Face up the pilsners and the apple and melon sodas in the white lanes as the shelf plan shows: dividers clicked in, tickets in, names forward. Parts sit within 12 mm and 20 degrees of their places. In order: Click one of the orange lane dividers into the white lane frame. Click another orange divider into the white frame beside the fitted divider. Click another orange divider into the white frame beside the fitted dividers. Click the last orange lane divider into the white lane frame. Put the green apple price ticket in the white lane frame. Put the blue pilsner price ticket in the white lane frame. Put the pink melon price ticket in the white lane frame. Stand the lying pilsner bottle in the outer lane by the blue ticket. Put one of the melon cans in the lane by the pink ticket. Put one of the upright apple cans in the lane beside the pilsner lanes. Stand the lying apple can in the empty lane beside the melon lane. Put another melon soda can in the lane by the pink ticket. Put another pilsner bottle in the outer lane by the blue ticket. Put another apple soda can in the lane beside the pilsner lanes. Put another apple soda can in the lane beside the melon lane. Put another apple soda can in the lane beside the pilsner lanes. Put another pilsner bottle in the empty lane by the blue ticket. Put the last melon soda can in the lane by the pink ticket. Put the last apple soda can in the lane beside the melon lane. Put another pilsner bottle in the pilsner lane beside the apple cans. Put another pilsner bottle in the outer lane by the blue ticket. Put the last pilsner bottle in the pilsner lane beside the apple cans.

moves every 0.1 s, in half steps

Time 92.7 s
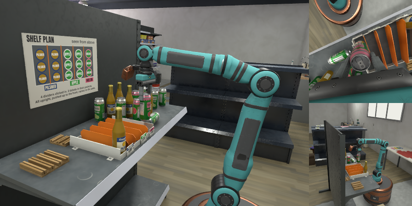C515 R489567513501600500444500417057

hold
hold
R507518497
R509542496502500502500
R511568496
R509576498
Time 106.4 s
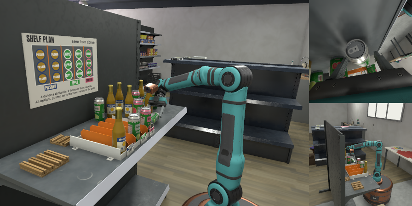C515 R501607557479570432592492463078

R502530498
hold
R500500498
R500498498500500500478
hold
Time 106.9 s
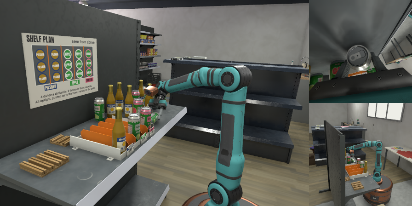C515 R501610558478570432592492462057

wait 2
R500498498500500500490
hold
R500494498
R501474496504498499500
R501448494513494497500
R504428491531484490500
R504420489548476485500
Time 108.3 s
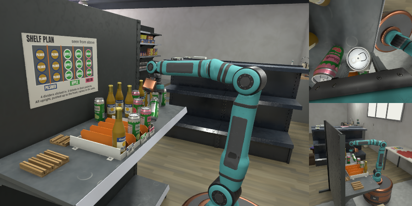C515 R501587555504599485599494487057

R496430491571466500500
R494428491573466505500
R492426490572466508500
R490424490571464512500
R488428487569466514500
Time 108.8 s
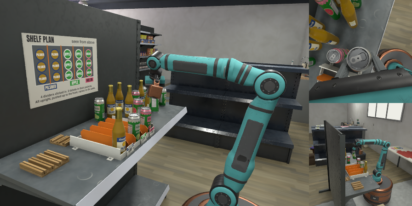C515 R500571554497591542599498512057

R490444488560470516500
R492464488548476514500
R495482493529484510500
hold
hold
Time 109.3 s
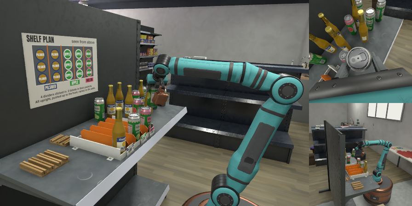C515 R498563552480571568596500529057

hold
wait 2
R502496498502500500500
R502504498494500499500
R503520496481500494500
R505544495473500492500
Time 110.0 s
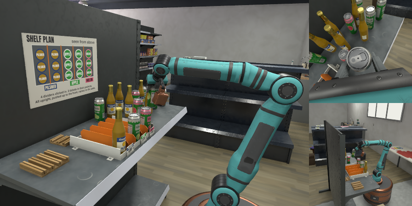C515 R498565552480574564596500529057

R507570495477500493500
R509588494485500495500
R509592496
R507582495
R505564497
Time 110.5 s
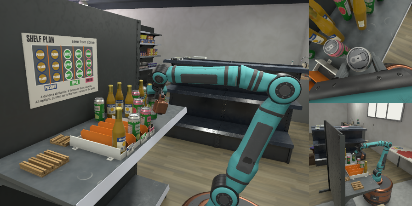C515 R499584551484582555596500529057

R503542496
R502524498
R502510498
R502502498
hold
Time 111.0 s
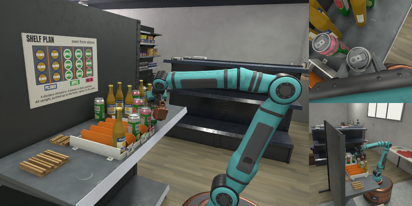C515 R499590551483582555596500529057

hold
R502502498498500500510
R502496498498500500507
R502472498
R500442500
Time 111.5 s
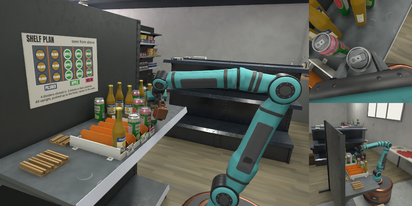C515 R499589551484582555596500529064

R500410500498500500500
R502398500492500498500
R502422498473500492500
R503458496452498486509
R501484496438498481500
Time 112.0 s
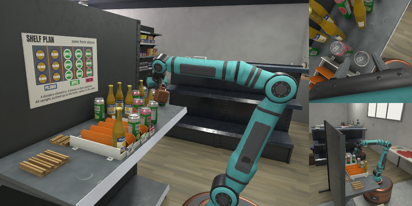C515 R499572550487590542596500529071

R503492496437498481507
R503492495442498482500
R505492495452498484500
R503494496469500490500
hold
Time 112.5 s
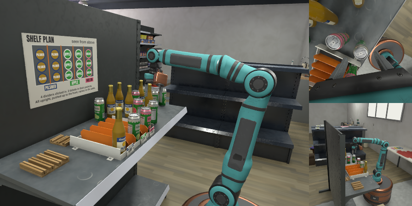C515 R499570550499600502595500531078

hold
hold
hold
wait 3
R504500501
hold
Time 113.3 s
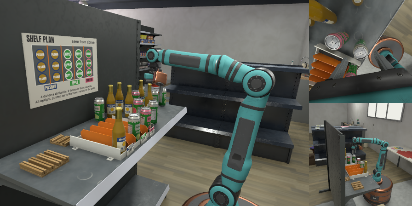C515 R499571550500600501595500530078

hold
hold
R503530496500496500500
R503560496498494500500
R503580496
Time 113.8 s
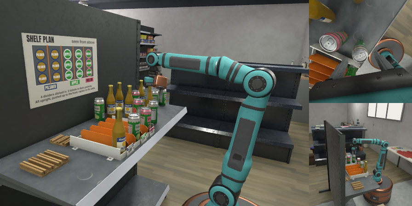C515 R500578549500600500595500533078

R502570498500498500491
R502544498
R502518498
hold
R500498498500500500478
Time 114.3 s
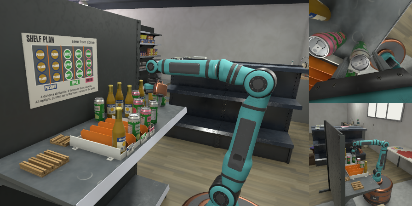C515 R500585549500600500594500533060

hold
hold
hold
R502498500500500502490
hold
R502494498
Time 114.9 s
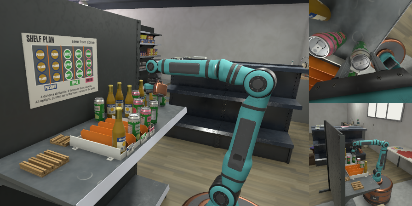C515 R500585549500600500594500533057

R501474496500502500500
R498446491500504500500
R493410474500512500500
R486388456500520500500
R481370441502528500500
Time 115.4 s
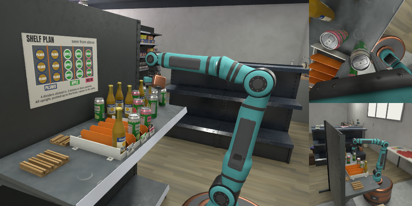C515 R498572546500600500596500526057

R479364434500532500500
R478364430500536502500
R475374421500538502500
R469410404500548502500
R462452384500558500500
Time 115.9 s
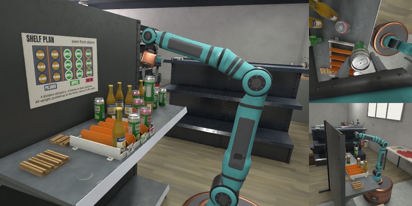C515 R493544529500600500600500497057

R455490368500564500500
R456508365500566500500
R462512378500560502500
R469508402500548502500
R482502439498530502500
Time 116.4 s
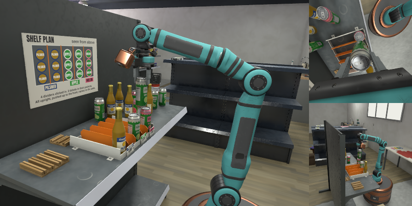C515 R483545501501600501587500451057

hold
hold
hold
hold
R502518500
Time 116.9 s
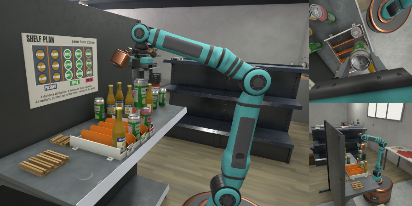C515 R482545498500600500584500446057

R502544500502498500500
R504574501
R506590499
R507606497
R509612498
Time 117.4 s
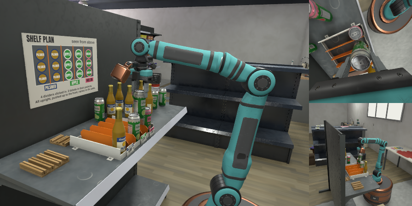C515 R483562498500600501585500447057

R507608497
R506594499
R504572499
R504552499
R504530499
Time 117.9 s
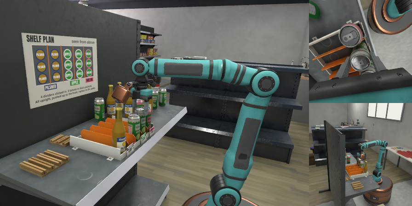C515 R483584498500600501585500447057

R502516500
hold
hold
R502502498500500500500
hold
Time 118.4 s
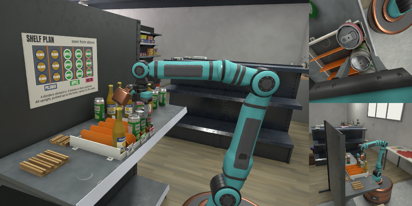C515 R483585498500600500585500447057

hold
R502502500500500500510
R500496500500500500507
R502466500
R501432504
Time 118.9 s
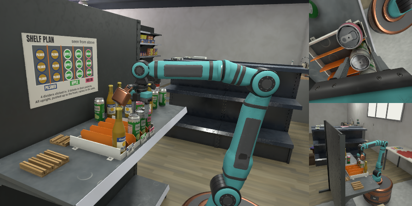C515 R483584498500600500585500447064

R499412533
R492414568
R486440609
R483470635500502500506
R482496649
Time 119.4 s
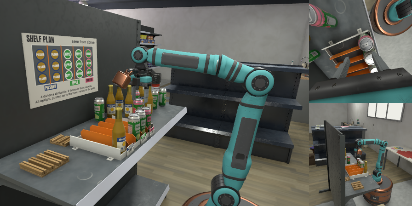C515 R481569514500600500585500447070

R483506652500502500505
R483510654
R484508650
R487504636
R489502614
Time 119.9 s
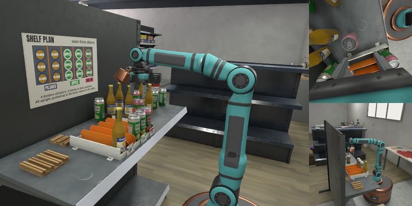C515 R476570548499600499584500446075

R493500572504502499500
R498498532502502498503
hold
R502498498
R502500500502500500500
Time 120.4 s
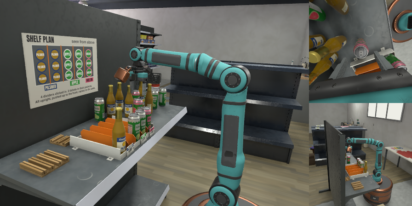C515 R475570557500600500584500445078

hold
hold
hold
R505530497500502500500
R507560495500506500500
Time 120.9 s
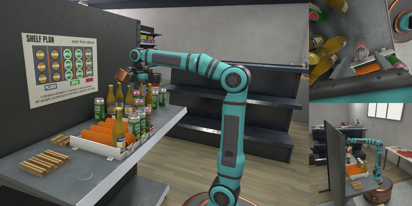C515 R476574557500600500583500445078

R507578495
R505570497500504500492
R504546499
R502520500
hold
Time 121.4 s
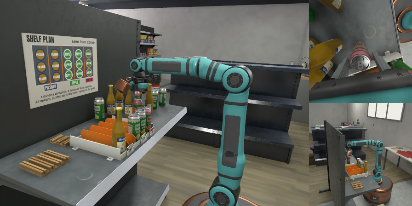C515 R476586557500600500582500443070

R500498498500500502478
hold
R502498498
hold
R502498498500500500490
hold
R500494498
R501474496500502500500
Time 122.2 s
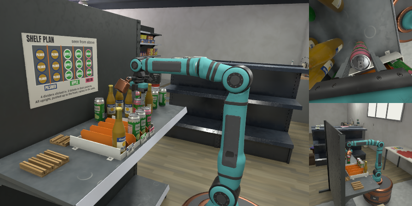C515 R476585557500600500582500443057

R500446488500510500500
R501416464500530500500
R500398439500552500500
R498398420502570500500
R498406412502578500500
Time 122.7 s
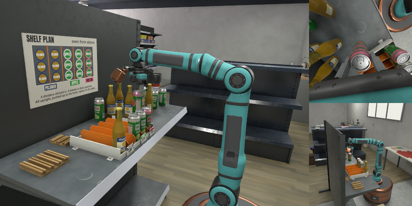C515 R476569548500600500562500422057

R498418408500580500500
R498424408500580500500
R498426410500580502500
R498428412500578500500
R499436422500568500500
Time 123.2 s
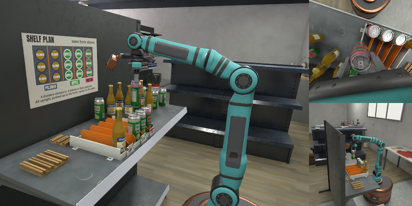C515 R475552527500600500503500400057

R500448439500554500500
R501468464500534500500
R501484484
hold
hold
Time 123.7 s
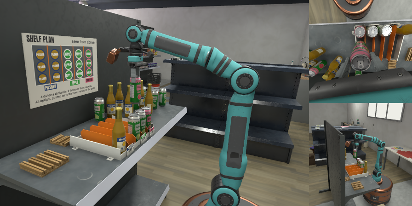C515 R475545519501600500477500403057

hold
hold
hold
R504518499
R504542499500500502500
R506572499
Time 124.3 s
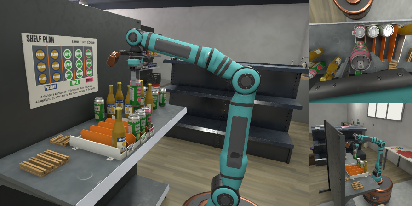C515 R475551519500600500478500403057

R506590499
R507606497
R507614497
R507608497
R507594497
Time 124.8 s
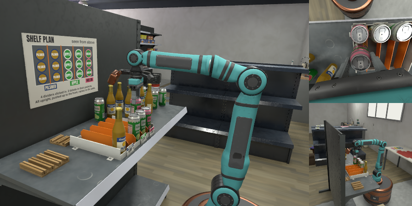C515 R476576519500600500478500403057

R505572497
R502552498
R502530498
R502516500
hold
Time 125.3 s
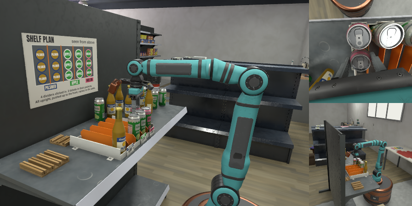C515 R476586518500600500478500403057

hold
hold
R502502500500500500510
R502496498500500500507
R502468498
R504432503
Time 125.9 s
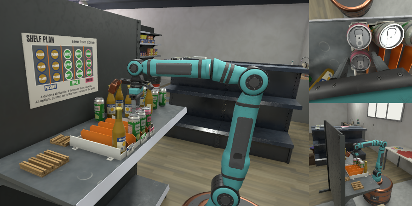C515 R476584518500600500478500403064

R509408528502498500500
R512402560502496500500
R519418598500494500500
R524440623500492500497
R529462639500492498500
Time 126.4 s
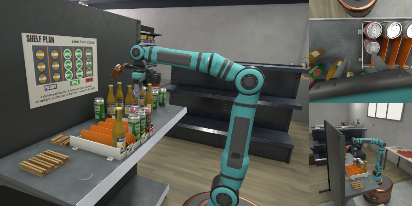C515 R479566533499600500481499402061

R530472645500492498496
R529478647500492498500
R529478647502492500497
R532478645502492500500
R532476645502492500497
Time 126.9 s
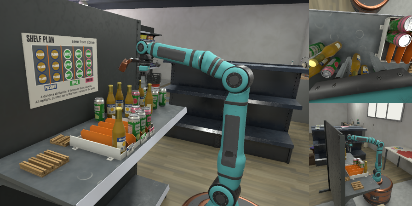C515 R485560566499600499487499401054

R529478647502490498500
R528480642502490498500
R527482628502492498500
R523484607502494498500
R517488567
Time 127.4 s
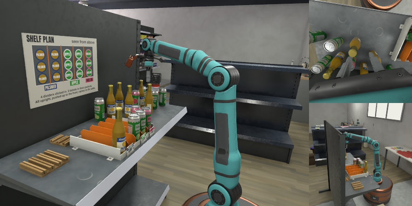C515 R490556597500600499494499400051

hold
R504496503
hold
hold
R502522498500506500500
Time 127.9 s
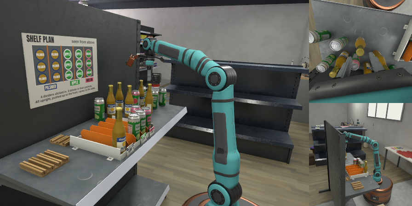C515 R491555601500600500495500400051

R506548499500512500500
R507574497500514500500
R507580497500512500500
R505572497
R502558498500504500491
